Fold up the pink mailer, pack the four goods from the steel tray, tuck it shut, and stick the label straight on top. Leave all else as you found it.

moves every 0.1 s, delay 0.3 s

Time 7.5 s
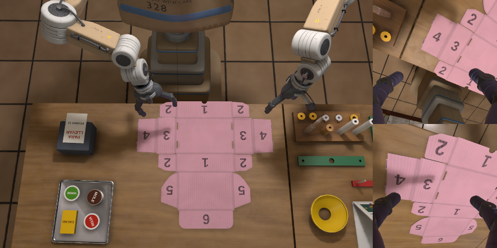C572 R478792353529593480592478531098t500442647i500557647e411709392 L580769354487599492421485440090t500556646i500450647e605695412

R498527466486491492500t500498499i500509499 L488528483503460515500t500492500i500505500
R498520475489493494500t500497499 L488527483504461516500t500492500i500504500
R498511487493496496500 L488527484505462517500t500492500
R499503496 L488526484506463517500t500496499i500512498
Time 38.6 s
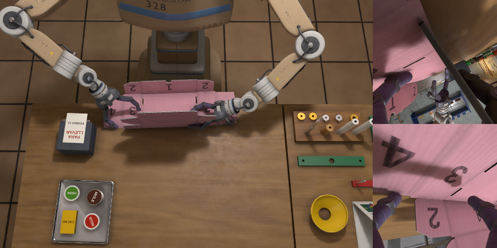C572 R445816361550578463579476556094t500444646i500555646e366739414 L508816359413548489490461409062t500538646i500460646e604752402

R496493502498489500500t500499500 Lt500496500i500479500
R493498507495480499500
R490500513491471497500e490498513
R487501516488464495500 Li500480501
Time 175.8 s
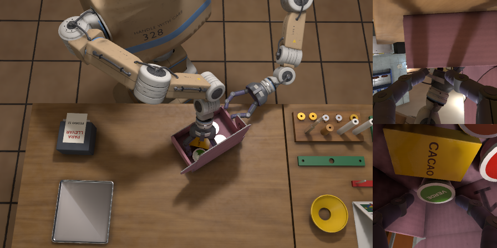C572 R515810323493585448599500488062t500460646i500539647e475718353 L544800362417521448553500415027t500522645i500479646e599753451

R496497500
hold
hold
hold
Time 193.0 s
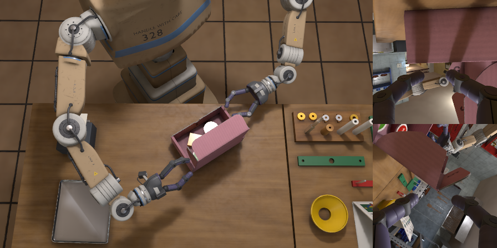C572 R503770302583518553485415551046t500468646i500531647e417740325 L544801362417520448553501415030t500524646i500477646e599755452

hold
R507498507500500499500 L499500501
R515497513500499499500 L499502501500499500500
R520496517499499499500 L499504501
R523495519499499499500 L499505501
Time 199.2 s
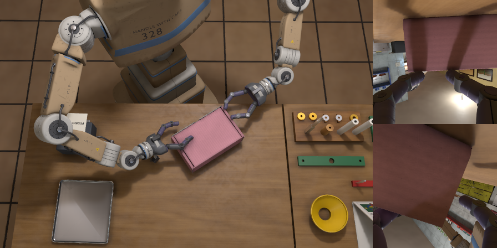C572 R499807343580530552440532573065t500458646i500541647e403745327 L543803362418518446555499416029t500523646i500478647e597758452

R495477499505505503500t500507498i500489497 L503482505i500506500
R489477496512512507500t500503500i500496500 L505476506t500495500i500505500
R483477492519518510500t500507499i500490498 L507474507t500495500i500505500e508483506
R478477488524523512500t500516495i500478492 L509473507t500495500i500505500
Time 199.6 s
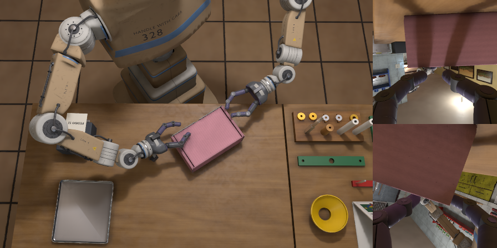C572 R498801343580531551441527576034t500474646i500525646e398741328 L545800363418521446555500416017t500516646i500483647e599754454

R475478486529527512500t500502500i500496500 L511473507t500495500i500505500
R474478486531528510500t500494502i500508503 L510476508t500495500i500505500
R477482488529526508500 L507483506t500495500i500505500
R481485490524521505500 L503492503t500496500i500505500
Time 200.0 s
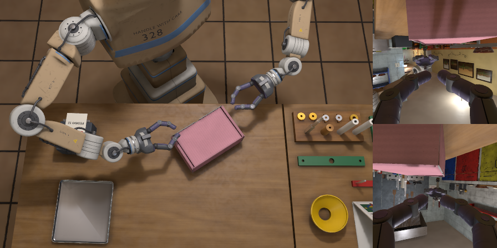C572 R491792338588531536464495593009t500485643i500511642e386738332 L548790365418521446555500417007t500511646i500488647e602749457

R487489493517514502500 Lt500496498i500507497
R494494497508507501500 L500499501t500484492i500524487
R499498500 Lt500487493i500519490
Lt500494498i500508497
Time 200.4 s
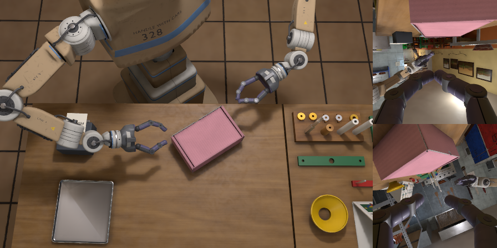C572 R481785332594531515500456590029t500476646i500522646e370736343 L550785367418521446555500416000t500506646i500492647e604745460

Lt500498499i500504498
Lt500498499i500504498
Li500504498
R500499501 Lt500498498
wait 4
B498504493
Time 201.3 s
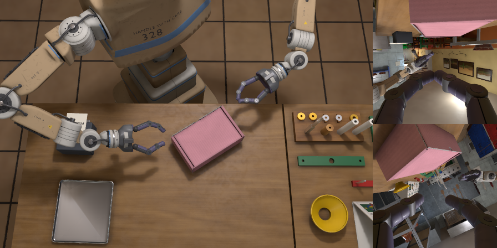C572 R481785332594531513503453588029t500476646i500522647e368736345 L550785367418521446555500416000t500506645i500493646e604745460

B495513479
R500498502 B492523463
B489531450
B487537440
B486542433
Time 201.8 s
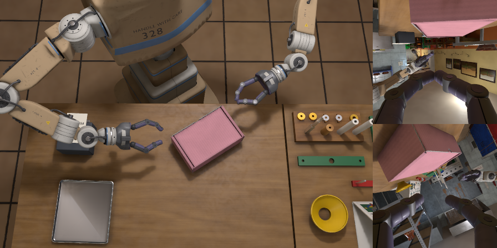C572 R477785335595531507508452588029t500476646i500522647e365736356 L549785366415521451550500413000t500506645i500493646e608745457

Li500503498 B485544431
B485543431
Lt500498499 B486540435
R500499501 B489534446
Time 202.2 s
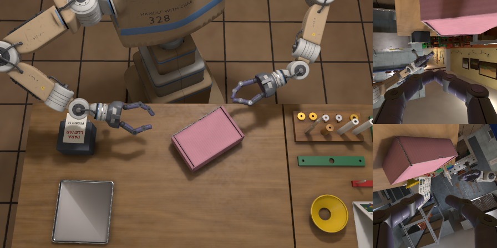C572 R468785351595531489525453584029t500476646i500522647e362736392 L544785368407521469532500405000t500506645i500493646e620745445

B491527457
B494517472
B497508487
hold
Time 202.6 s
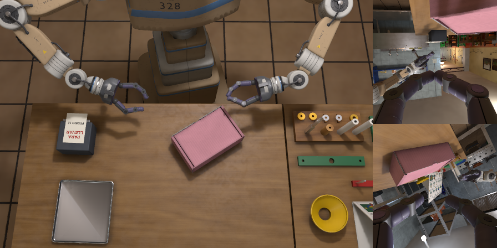C572 R463785365592531474538453579029t500476646i500522647e364736418 L541785369404521484517500401000t500506645i500493646e626745435

hold
hold
hold
R487500506506507498500 L504499497502497495500
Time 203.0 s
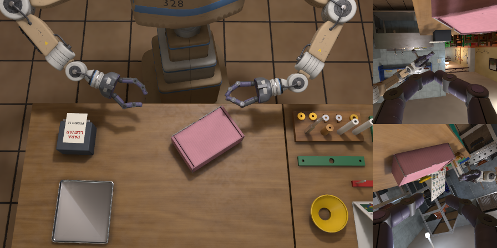C572 R462785367591531471541452578029t500476646i500522647e366736428 L540785369403521487513500401000t500506645i500493646e629745431

R472503510514515496500 L507500491505495489500
R459505514520521494500 L509500488507492483500
R452506516523526491500 L510502484508490479500
R447506517524530487500 L512502482508488476500
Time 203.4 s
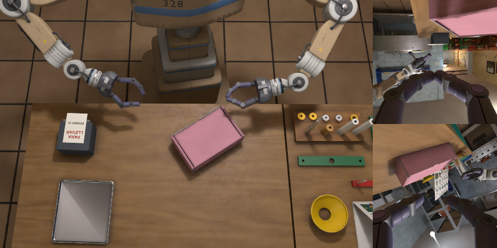C572 R456786369588531464547444568029t500476646i500522647e364735435 L542785367405528484517502402000t500506645i500493646e629741430

R441508519525533484500e500493561 L513502480509486474500
R442509518522532482500e505496555 L512502482508486475500
R443509516520532481500e509496548 L512502482507486477500
R447510513516528481500e509498536 L510502485505488482500
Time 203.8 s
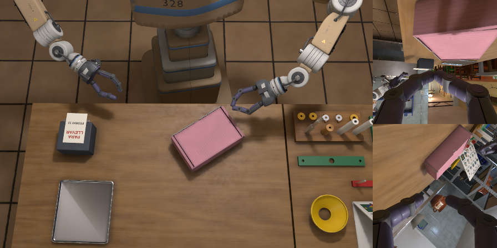C572 R432789376573534441554418519029t500476646i500522647e361732461 L547788359424560475536506407000t500506645i500493646e626728426

R451511510513525482500 L508501488503490486500
R461510506509518487500 L505500494502494492500
R471511500505512491500 L502499499501498497500
R483513491502506496500
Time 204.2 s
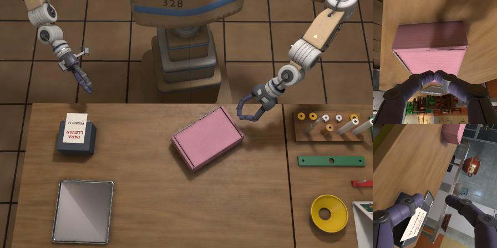C572 R408794380553534422528407478029t500476646i500522647e365731478 L552789352449580469553501415000t500506645i500493646e617719420

R493514484
R499514481
R502511482
R503506489
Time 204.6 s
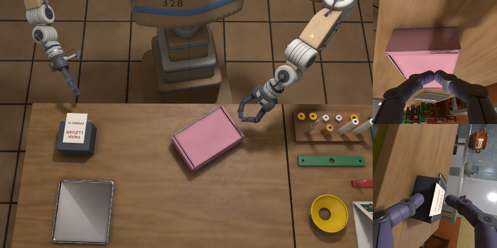C572 R399799378547534418517406471029t500476646i500522647e365734478 L553789351452582469554500416000t500506645i500493646e616718419

hold
hold
hold
R501499495
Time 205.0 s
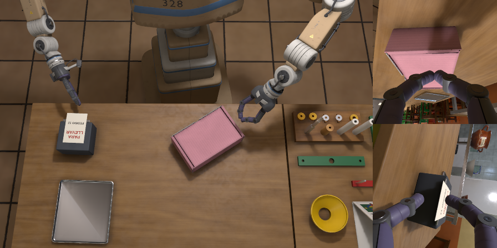C572 R400804372547534418517406471029t500476646i500522647e363738469 L552789351452582469554500416000t500506645i500493646e616718419

R501499488
R502499484
R502499485
R501498486
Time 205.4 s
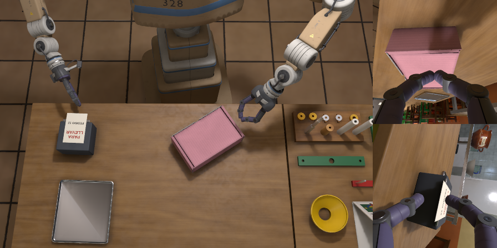C572 R400804369547534418517406471029t500476646i500522647e363739466 L552789351452582469554500416000t500506645i500493646e616718419

R500498487
R500498489
R500498492
R500498495e499497489
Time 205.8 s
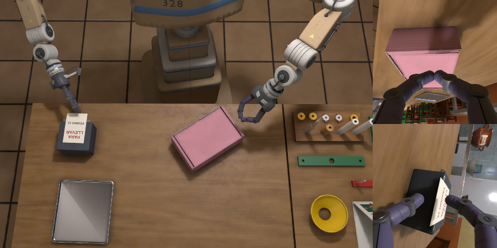C572 R400804362547534418517406471029t500476646i500522647e362740460 L552789351452582469554500416000t500506645i500493646e616718419

hold
hold
hold
hold
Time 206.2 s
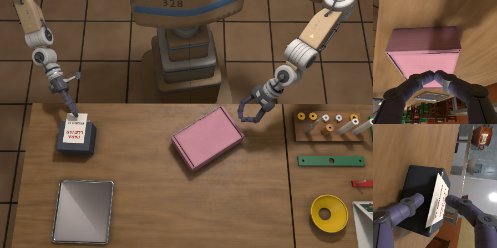C572 R400804359547534418518406471029t500476646i500522647e362739457 L552789351452582469554500416000t500506645i500493646e616718419

hold
hold
R501497502
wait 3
Rt500505500i500495500
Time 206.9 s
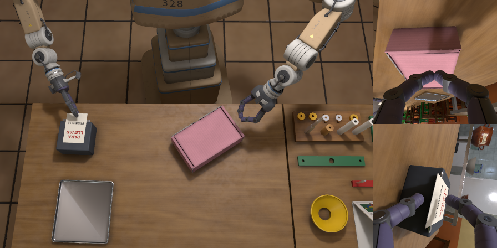C572 R400804360547534418517406471029t500476646i500522647e362739457 L552789351452582469554500416000t500506645i500493646e616718419

hold
Rt500505500i500495500
Rt500505500i500495500
Rt500505500i500495500
Rt500505500i500495500
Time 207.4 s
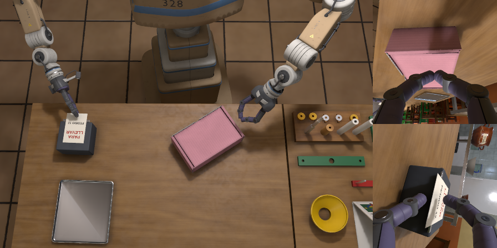C572 R400804360547534418517406471020t500481646i500518647e362739457 L552789351452582469554500416000t500506645i500493646e616718419

Rt500505500i500495500
Rt500505500i500495500
Rt500505500i500495500
Rt500505500i500495500
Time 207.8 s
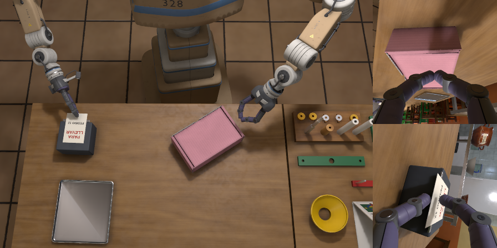C572 R400804360547534418517406471010t500487646i500513647e362739457 L552789351452582469554500416000t500506645i500493646e616718419

Rt500505500i500495500
Rt500502499i500496498
Rt500505497i500491495
Rt500508495i500487493
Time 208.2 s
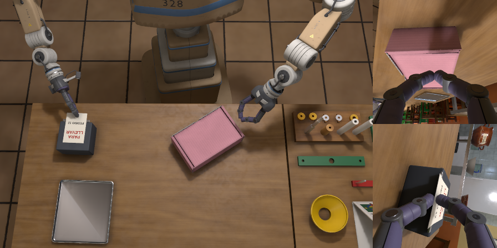C572 R400804360547534418517406471000t500492646i500508647e362739457 L552789351452582469554500416000t500506645i500493646e616718419

hold
Ri500488495
hold
hold
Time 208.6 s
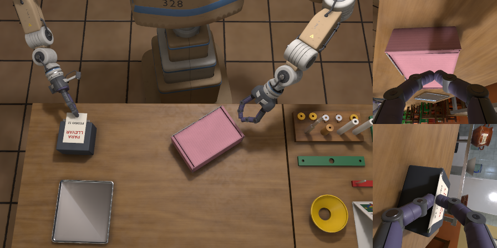C572 R400804359547534418517406471000t500493645i500507646e362739457 L552789351452582469554500416000t500506645i500493646e616718419

R501492503
R501485504e500494507
R501480507e500491513
R501477512
